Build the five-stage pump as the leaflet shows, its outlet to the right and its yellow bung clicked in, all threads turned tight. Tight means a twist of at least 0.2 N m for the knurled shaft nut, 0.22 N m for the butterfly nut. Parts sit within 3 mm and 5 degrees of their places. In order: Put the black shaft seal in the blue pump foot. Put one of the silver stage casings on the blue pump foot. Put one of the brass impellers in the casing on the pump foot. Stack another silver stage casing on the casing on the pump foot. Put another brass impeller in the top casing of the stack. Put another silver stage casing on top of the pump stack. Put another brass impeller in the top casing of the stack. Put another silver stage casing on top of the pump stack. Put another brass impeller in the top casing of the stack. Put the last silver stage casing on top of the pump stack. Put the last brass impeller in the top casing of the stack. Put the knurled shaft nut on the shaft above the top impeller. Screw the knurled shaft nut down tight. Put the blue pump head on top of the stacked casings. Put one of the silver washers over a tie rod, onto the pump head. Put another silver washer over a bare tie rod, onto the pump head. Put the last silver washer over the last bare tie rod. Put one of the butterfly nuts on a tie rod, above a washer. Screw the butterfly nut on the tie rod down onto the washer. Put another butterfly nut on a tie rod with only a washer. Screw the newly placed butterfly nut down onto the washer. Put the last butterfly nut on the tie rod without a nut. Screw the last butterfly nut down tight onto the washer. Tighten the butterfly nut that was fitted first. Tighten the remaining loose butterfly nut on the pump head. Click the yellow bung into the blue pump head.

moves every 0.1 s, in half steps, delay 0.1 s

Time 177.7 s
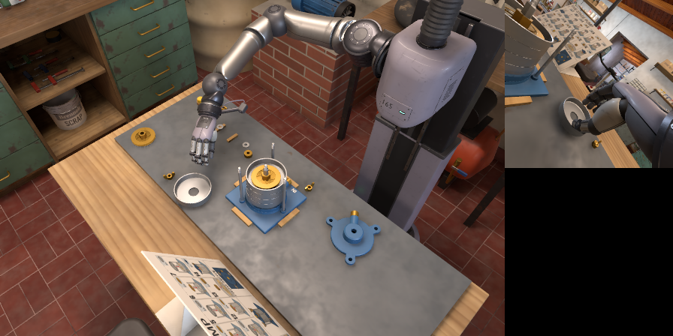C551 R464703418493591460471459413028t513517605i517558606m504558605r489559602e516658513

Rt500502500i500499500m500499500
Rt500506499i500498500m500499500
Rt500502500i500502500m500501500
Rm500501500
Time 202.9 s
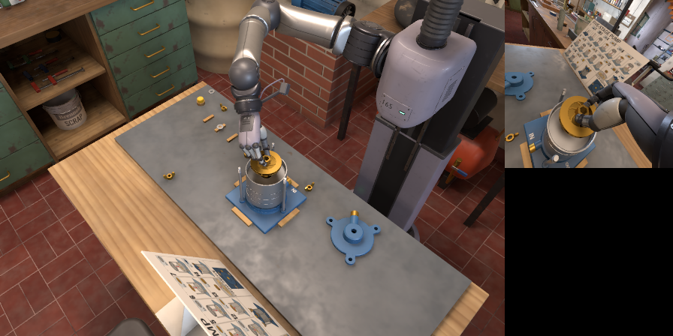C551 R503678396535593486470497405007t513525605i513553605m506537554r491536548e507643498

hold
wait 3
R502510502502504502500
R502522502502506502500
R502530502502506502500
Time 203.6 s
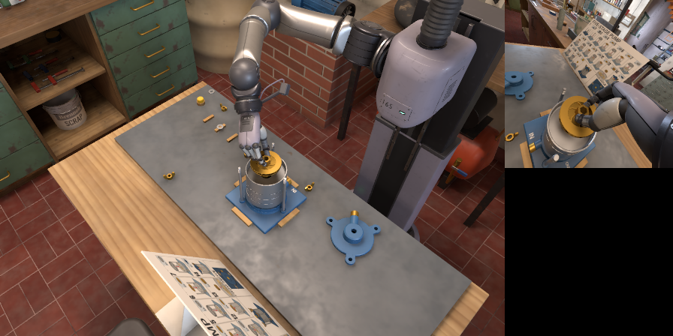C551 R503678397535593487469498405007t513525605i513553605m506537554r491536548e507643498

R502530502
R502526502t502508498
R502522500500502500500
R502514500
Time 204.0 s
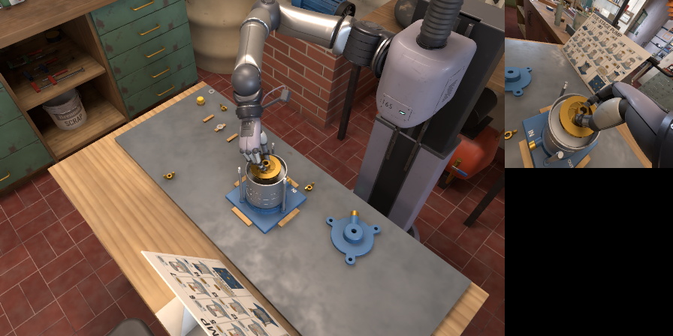C551 R503684397534593486467498406007t514525605i513553605m506537554r491536548e507644499

hold
hold
hold
hold
hold
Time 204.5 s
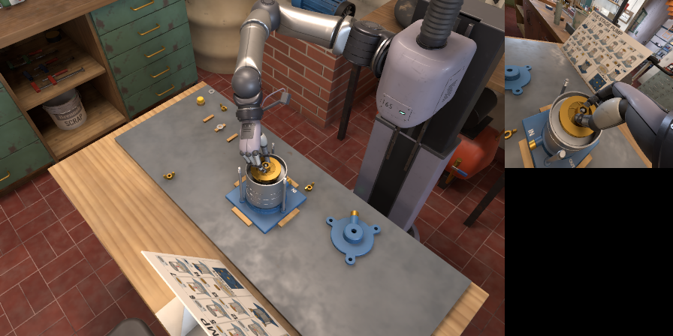C551 R503685397534593486467498406007t514525605i513553605m506537554r491536548e507645499

hold
R502504498500488500500
R502510498500476500500e494510488
R502518498500472500500e492514482
R500520498500478500500
hold
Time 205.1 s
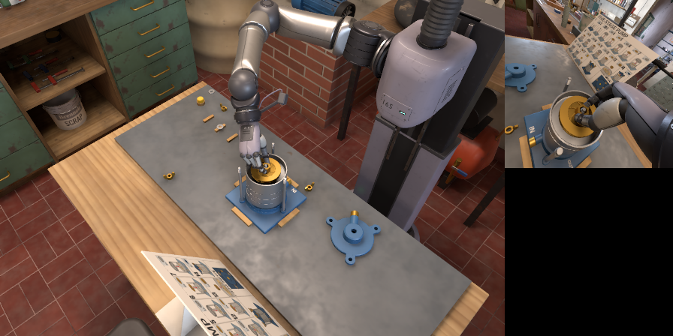C551 R503687397535593490477498403007t514525605i513553605m506537554r491536548e506646497

hold
R502502500
hold
hold
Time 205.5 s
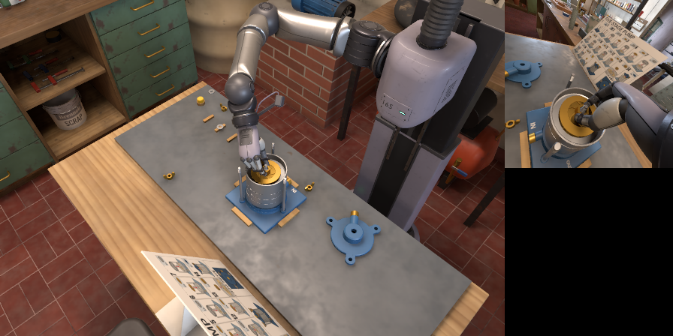C551 R503688397536593491481498402007t514525605i513553605m506537554r491536548e506647496

Rt499507498
hold
hold
hold
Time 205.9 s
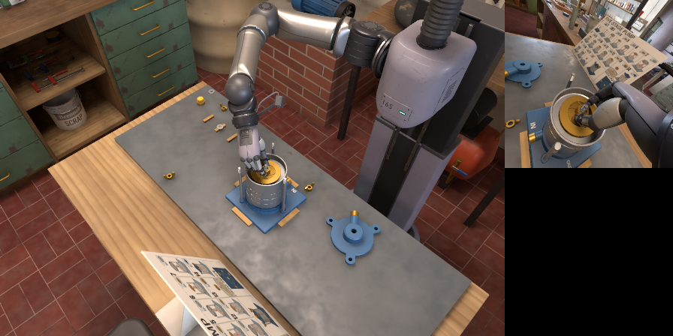C551 R503688397536593491481498402007t514525605i513553605m506537554r491536548e506647496

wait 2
R502500500t500504499i501496499
Rt500499500i500499500
Rt500498500i500502500
Rt500497500i500503500
Rt500496500i500504500
Rt499495500i500504500m500500502r500499502
Rt499495500m500500505r500499504
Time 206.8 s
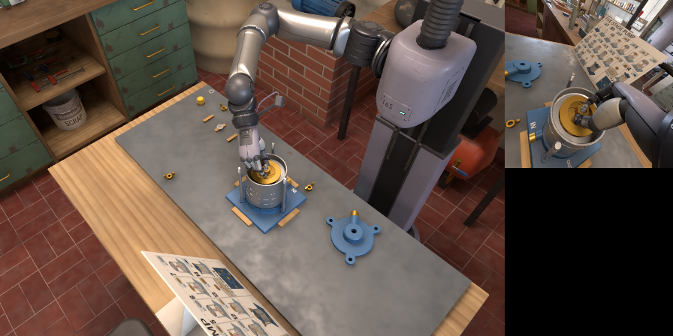C551 R503688397536593491481498402012t514523605i513557606m506537554r491536548e506647496

Rt498496500r500498505
Rt498497500m500500505r500499504
Rt498497500m500499503r500499503
Rm500499503
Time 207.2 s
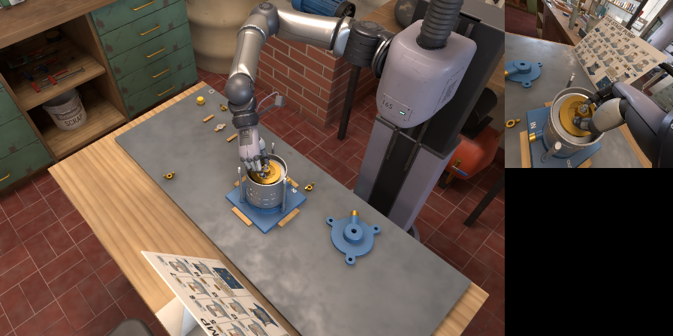C551 R503688397536593491481498402017t513519604i513560606m506537559r491534553e506647496

Rt498498500m500500502
Rr500500501
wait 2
R502482498t499500501
R502466498
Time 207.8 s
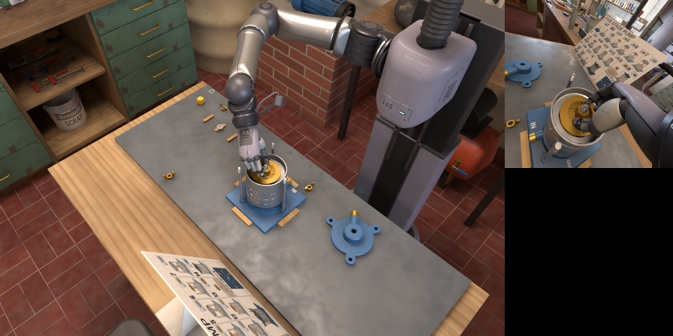C551 R503688397536593491481498402018t513518604i513560606m506536562r491534555e506647496

R502450498t500501500
R502450500
R502462500
R502478500
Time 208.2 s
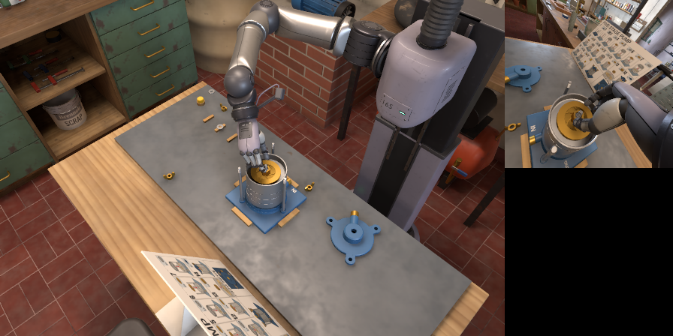C551 R503682397536593491480498402017t512518605i513560606m506536562r491534555e506645496

hold
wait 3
Ri500501500
Rt500494501i501509501m499501510
Rt500483501i503518501m498510527
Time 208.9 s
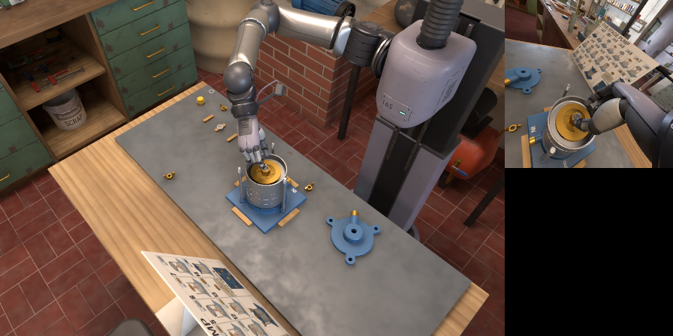C551 R503680397536593491481498402017t512519604i513560606m506537562r491534555e506644496

Rt501475500i505522500m497531540
Rt501477498i505518498m500548532
Ri505512497m501540515
Rm502526502
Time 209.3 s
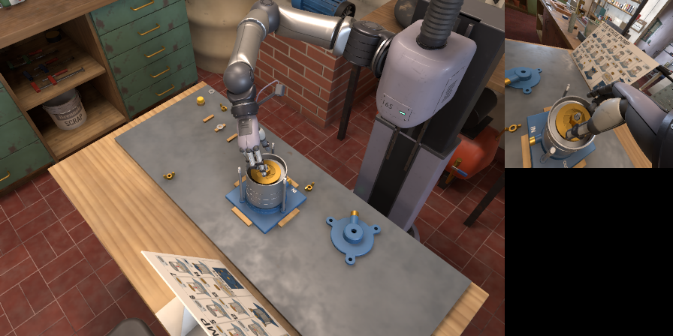C551 R503680397536593491481498402065t513495605i517583606m503563603r491534555e506644496

hold
hold
R500484508502488506500t500508501i500494500m501489500
R496470518502476510500t500511501i500490500
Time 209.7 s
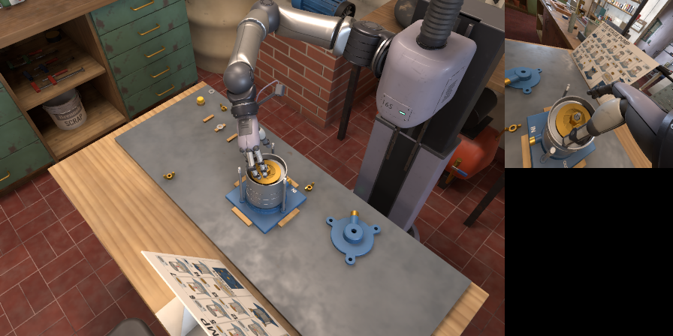C551 R503680397536593491481498402081t513490603i520585606m505589605r491534555e506644496

R490472538502464514500t500515501m500488500
R482486558502460516500t500512500i500492499m500488500
R476506578502456518500t500512500i500490500m500488500
R472522590500454518500t500511500i500489500m500489500
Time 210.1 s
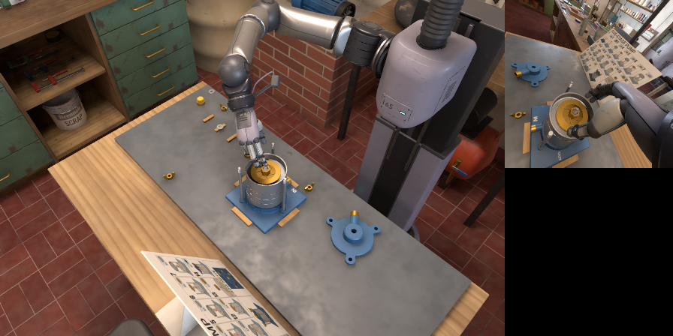C551 R501677402531595497496498400057t513504605i520574606m505574605r491534556e507644497

R470534596500454518500t500504500i500499500m500499500
R470544600498454518500t500508499i500498499m500498499r500500498
R472554598498454518500t500499500i500499500m500499500r501500500
R474562594496454518500t500502500i500495500m500496500r500500499
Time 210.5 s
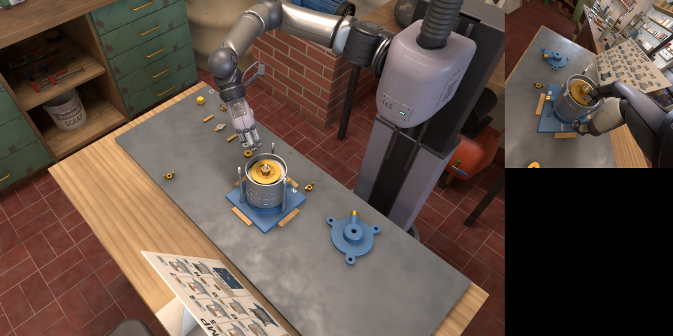C551 R496681417521598503520499402040t513514605i520567605m505566605r491534555e510646504

R476568584494452518500i500497500m500498500r500500501
R478576574494452518500t500504500i500499500
R482586560492452518500t500501500i500499500
R486592548492454516500
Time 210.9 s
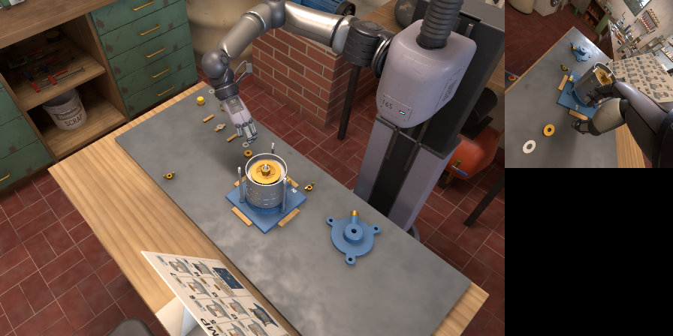C551 R491693432509600504548499412034t513516605i520563605m505563605r492534555e514650511

R492590532492460514500
R498578520494466512500
R500552508496478508500
Ri500501500
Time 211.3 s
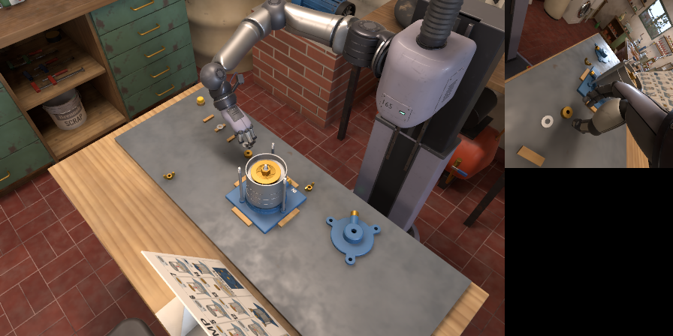C551 R489707438501600501565500424034t513516605i520563605m505563605r492534555e514652511

hold
hold
R502500500
hold
hold
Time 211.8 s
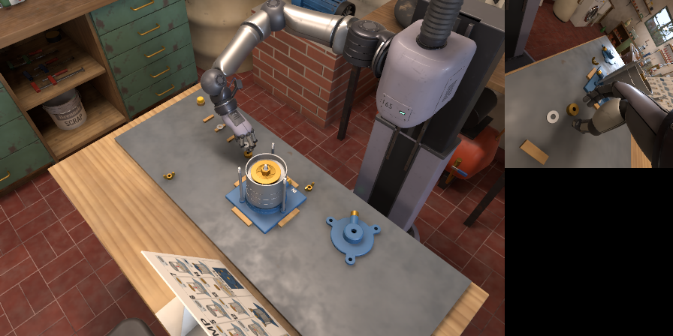C551 R489710438500600500568500426035t513516605i520563605m505563605r492534555e514652511

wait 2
R508514494
R512528492
R516538490
R514538490498500500500
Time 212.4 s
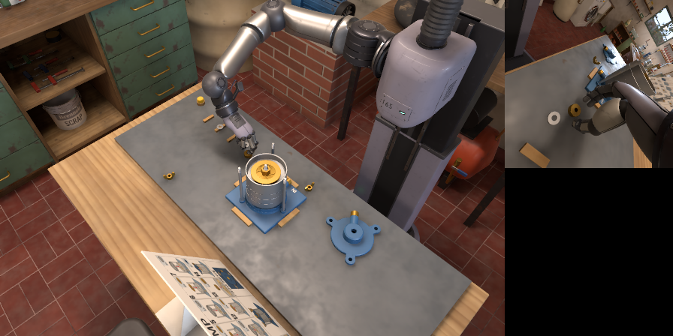C551 R490712437500600500568500426035t513516605i520563605m505563605r492534555e514652511

R510534494
R508530496
R504520498
hold
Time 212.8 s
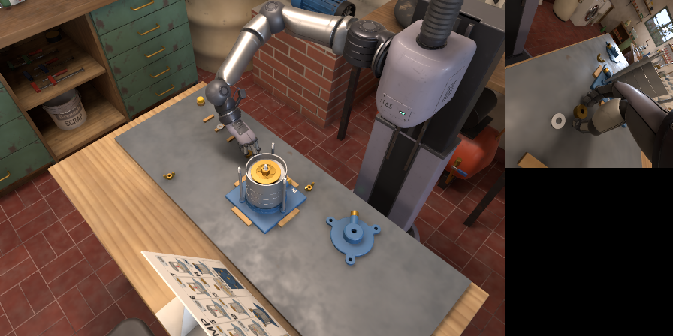C551 R491718436500600500568500426035t513516605i520563605m505563605r492534555e513653510

R502504498
hold
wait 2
Rt500505500i500495500m500495500
hold
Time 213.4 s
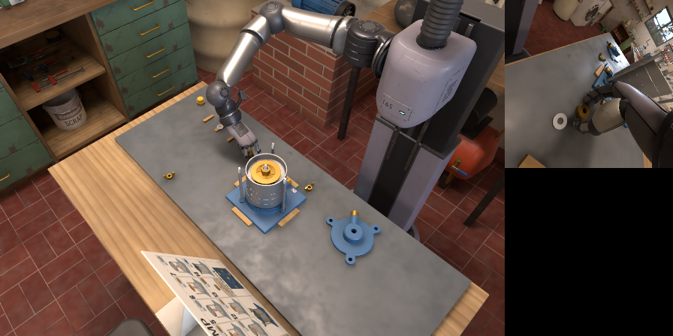C551 R491719436500600500568500426035t513516605i520563605m505563605r492534555e513653510

Ri500495500m500495500
Rt500505500i500495500m500495500
Rt500505500i500495500m500495500
Rt500505500i500495500m500495500
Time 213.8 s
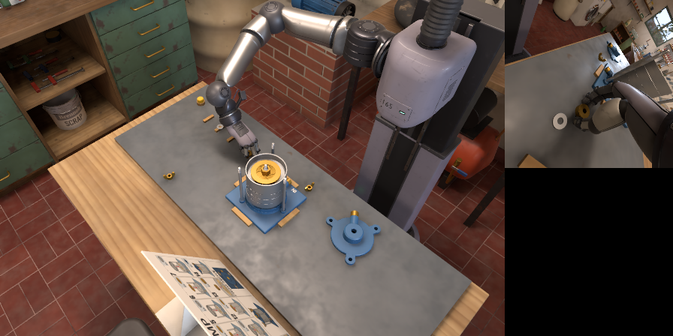C551 R491719436500600500568500426025t513520605i520557605m505557605r492534555e513653510

Rt500505500i500495500m500495500
Rt500502500i500499500m500499500
Rt500509498i499497499m500497499r500500499
Rt501515495i499494498m500495497r500500497
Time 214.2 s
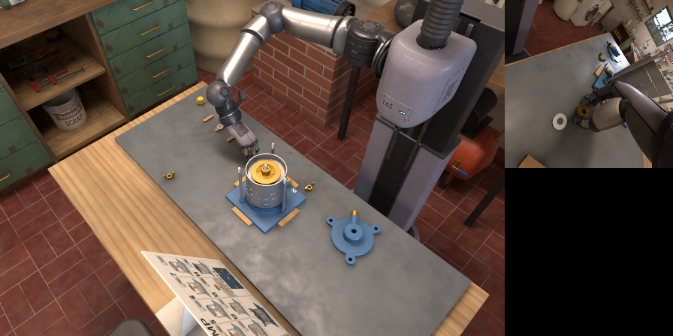C551 R491719436500600500568500426020t513521605i520554606m505554606r492534555e513653510

Rt501519493i499492497m499492496
Rt501518494
Rt501515496r500500498
Rt501512497i499494498m500493498r500500498
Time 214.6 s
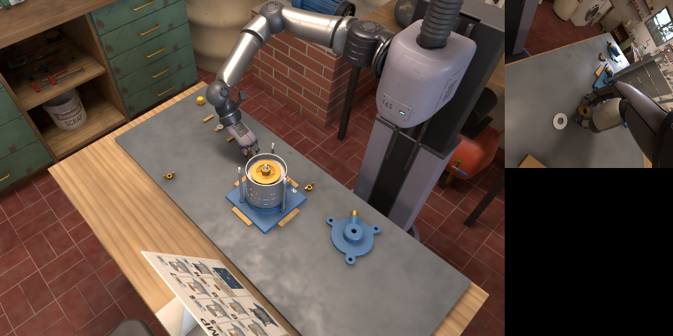C551 R491719436500600500568500426017t513524604i520553605m505554605r492534553e513653510

Rr500500498
Rr500500498
Rr500500498
hold
Rr500501498
R502488500
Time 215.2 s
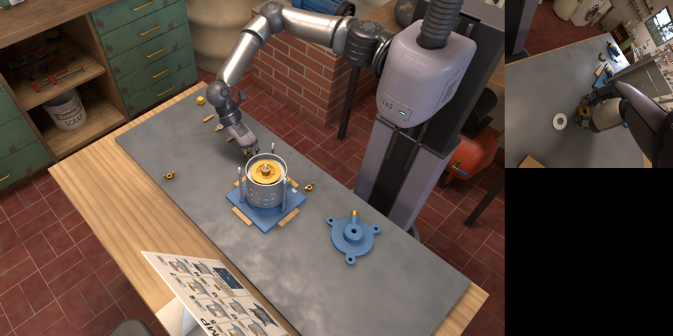C551 R491719436500600500568500426017t513523604i520553605m505554605r492534549e513653510

R502470500500498500500
R502440494500494500500
R504410486500486500500m500493497r500501499
R510386474500480500500e490486488
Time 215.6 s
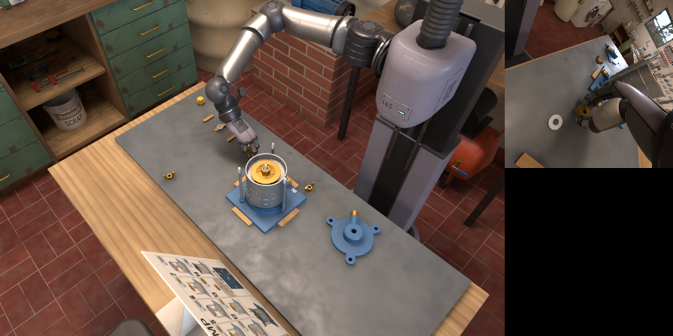C551 R492712436500600499570499428017t513523604i520553605m505554605r492535548e513652510

R514372460500476500500e480484472
R518370444502474500500
R522372432502474500500t501515496i499493498m499492497r500501500
R528384416500472500500t502517495
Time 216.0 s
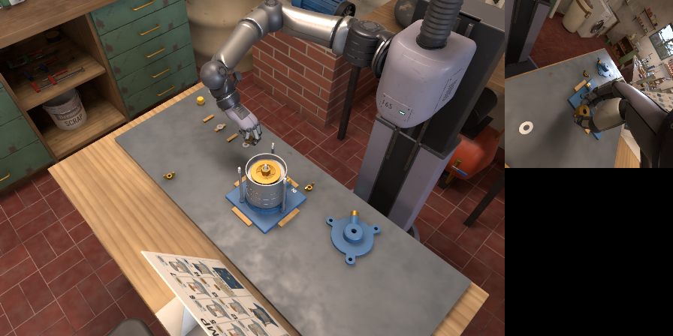C551 R493694430500600500578500437017t513523604i520553605m505553605r492536547e511650507

R534400400500470500500t501513497i499494499m500493498
R538428384500470500500
R542460372500470500500m500493497
R540486376500474500500t501514496m500492496e476490376
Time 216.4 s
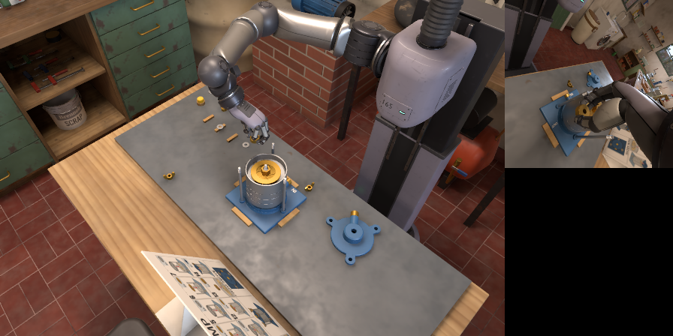C551 R498679414500600500587500450017t513523605i520553606m506554606r492537547e505644493

R536506392500478500500t502516495i499493497e486498394
R528512422500484500500t502518494i499492497m499491496
R518510456t502519494
hold
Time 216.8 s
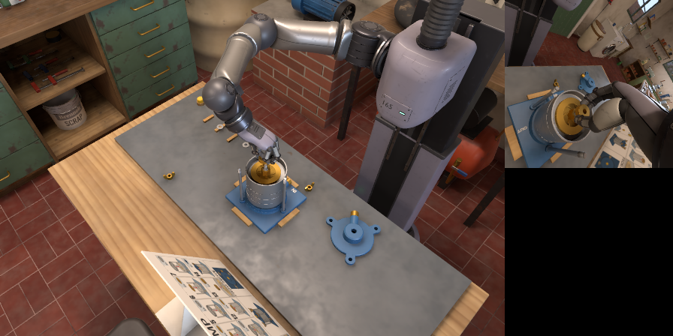C551 R503680397500600500592500461017t513524605i520552605m505553605r492537547e502643473

Rt501513496i499494498m500493497
hold
hold
hold
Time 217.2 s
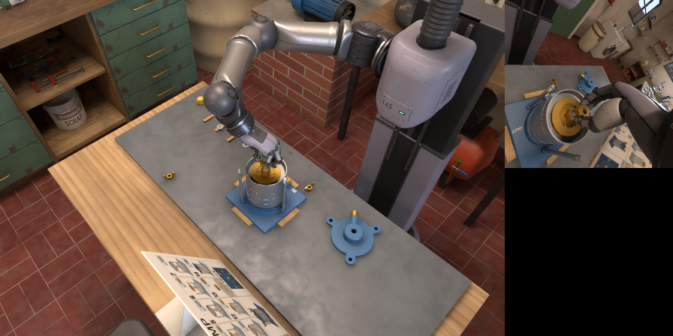C551 R503680397500600500592500462017t513523605i520552605m505553605r492537547e502643473

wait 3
R504504500500500502500
R506510500
R506516500
R504516500
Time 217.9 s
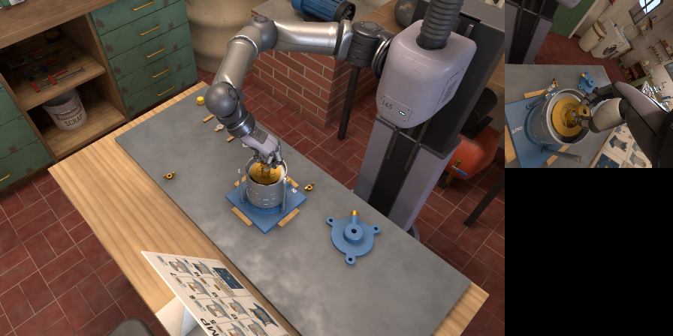C551 R504681397500600500592500462017t513523604i520552605m505553605r492537547e502643473

R502512500
hold
hold
hold
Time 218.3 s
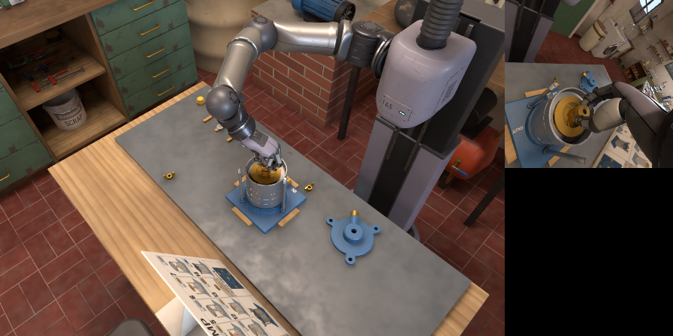C551 R504683397500600500592500462017t513523604i520552605m505553605r492537547e502644473

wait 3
R502502500
R504506500
hold
hold
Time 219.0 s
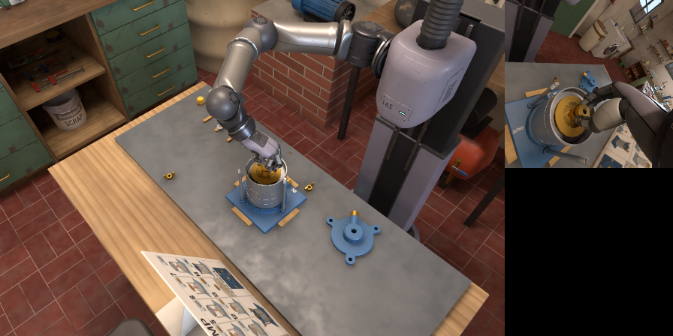C551 R504684397500600500592500462017t513523605i520552605m505553605r492537547e502644473

R502500498
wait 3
R502500498500546500500
R502500498500592500500
R502500500498630500500t502515496e514496604
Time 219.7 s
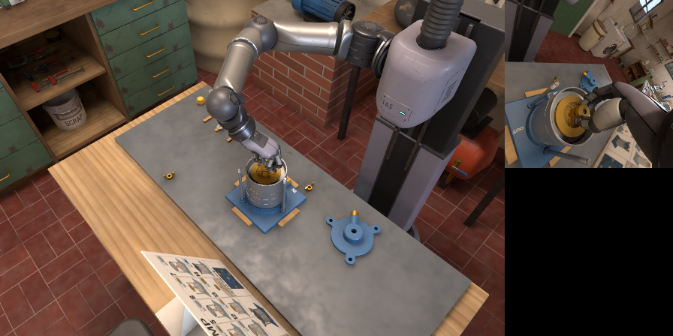C551 R504684397500600500591501458017t513523605i520552605m505553605r492537547e502644474

R502500500498644500500t502517495i498493498m500492497
R502500500496644500500t503518495
R502500500496640500500i498492498m499491497e520486566
R504500500496634500500m499490496
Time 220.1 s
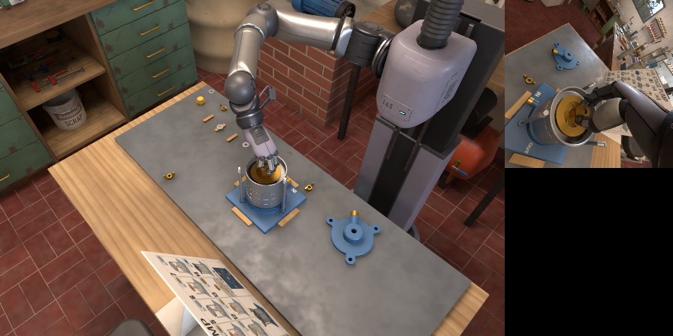C551 R504684397499600501531502405017t513524604i520553605m506554605r492537547e505641492

R504500500496632498500i499491497
R504500500496636500500
R502500500498642500500e492474456
R502500500498648502500
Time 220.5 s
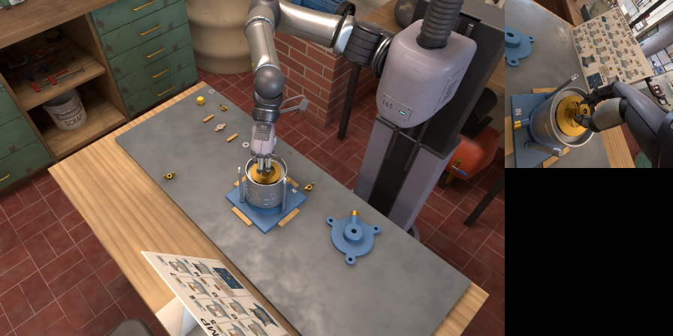C551 R504684397500600501469501405016t513524604i520553605m505554605r492537547e506639493

R502500500498652502500
R502500500498654504500
R502500500500654504500e500466364
R504500500500654504500e514456362
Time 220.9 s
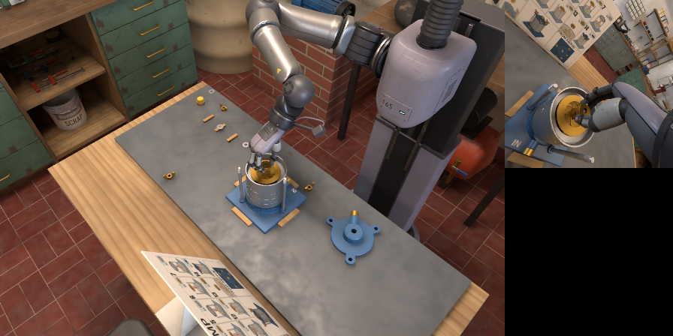C551 R504684397501600500406501466017t513524604i520553605m505554605r492537547e504631475

R504500500502654502500e534436366
R504498500502634504500e544428386
R506498500502590504500
hold
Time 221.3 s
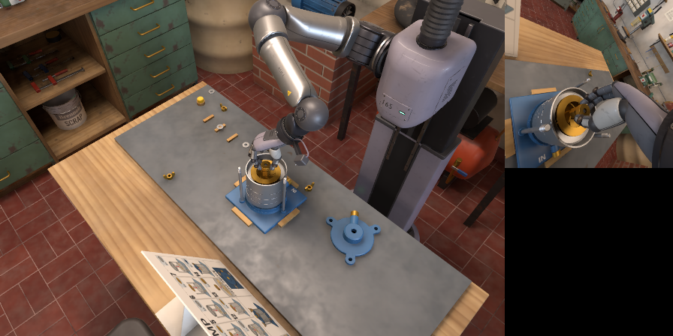C551 R503685397501600499406501535016t513524605i520553605m505554605r492537547e508624460

hold
R504498500502506500500
hold
hold
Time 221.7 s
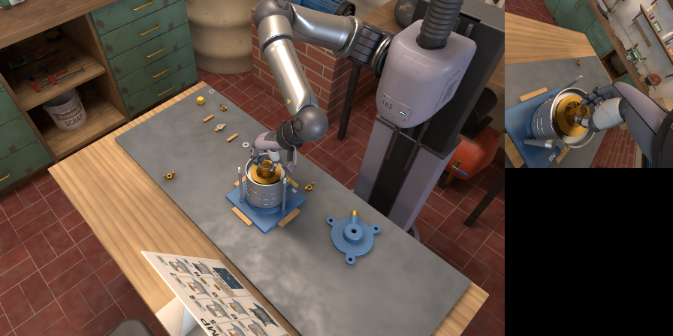C551 R504684397499600499415500553017t514524605i520553605m505554605r492537547e510621456

hold
Rt500510498i499495499m500494498e504492498
R504500500500492500500t500501500i500499500m500499500e508482502
R504500500500456500500t500499500i500501500m500501500e506476526
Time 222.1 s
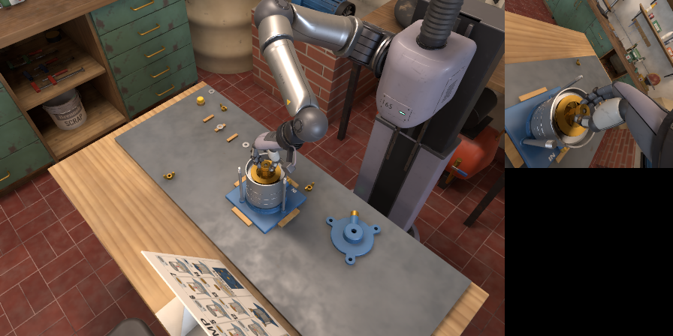C551 R504684397499600500416500554017t513524605i520553605m506554605r492537547e510621455

R504500500500414500500t500498500i500502500m500503500
R504500500500380500500t500497500i500503500m500504500
R504500500500364500500m500503500e484512612
R504500500500358502500
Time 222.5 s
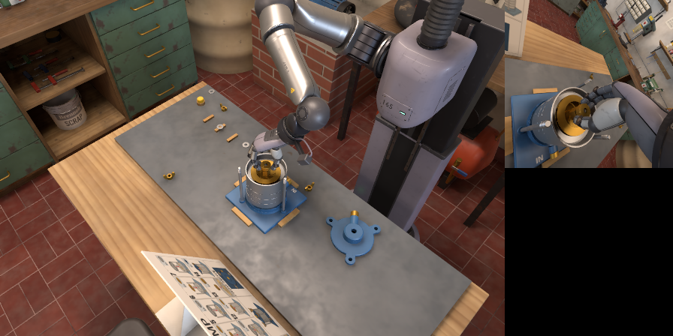C551 R504685396500600500401500512024t514521605i521556606m506558605r492537547e511618462

R504498500500356502500i500502500r500498504
R502498500500356502500t499500500i499501500r500497505e490556626
R502498500500358502500r500498506
R500498500500362502500r500499505
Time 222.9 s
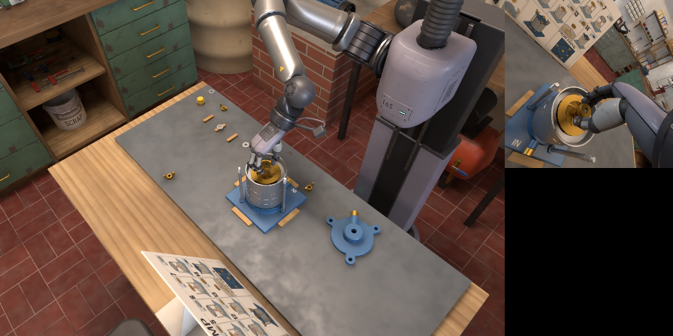C551 R504685397501600500421501439026t513520605i520558606m506559605r492534551e508623481

R500498500498368502500
R498498500498372500500e498544538
R498498498498376500500
R496496498498374500500
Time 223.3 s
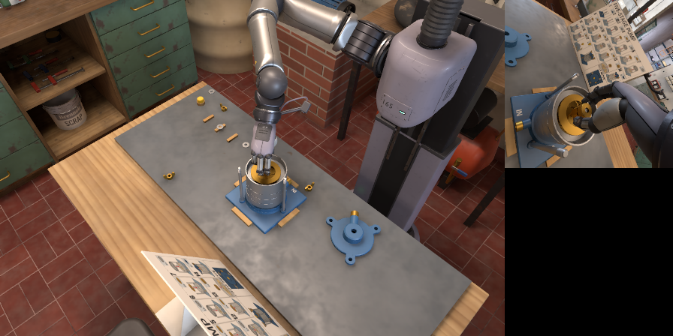C551 R504685397500600502481502402026t513520605i520558606m505559605r492534555e508630493

R498496496498368500500
R500496496496360500500
R502496496496356498500e476526416
R504496496496354498500
